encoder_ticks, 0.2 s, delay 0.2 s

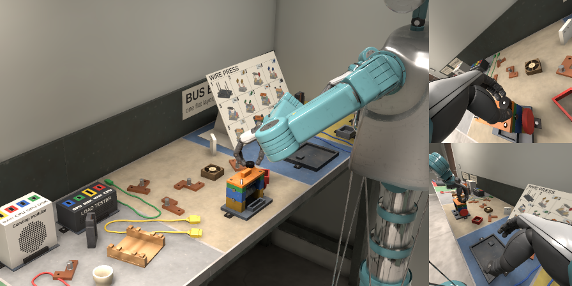R joints 1 32 2 126 72 -83 9, 333 -174 192, -29 50 -82, 87 50 0, 72, tips 15 3 124, 24 90 126, 7 90 125. L joints 47 55 -72 128 22 -100 105, 394 274 131, 0 0 -100, -78 -63 0, 30, tips 15 -24 124, 23 -70 125, 7 -69 125. Torso joints 432. Base. Camera -530 1637 1002, 55 -71 -44, -78 -62 1
2062,2414,2069,3483,2867,1106,2149,72,15,3,124,24,90,126,7,90,125,2581,2670,1227,3499,2295,913,3246,30,15,-24,124,23,-70,125,7,-69,125,432,0,0,2048

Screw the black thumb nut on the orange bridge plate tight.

2062,2414,2068,3483,2867,1106,2149,73,15,3,124,24,91,126,7,90,125,2581,2771,1204,3523,2291,1143,3052,21,16,-31,123,24,-67,125,7,-66,125,432,0,0,2048
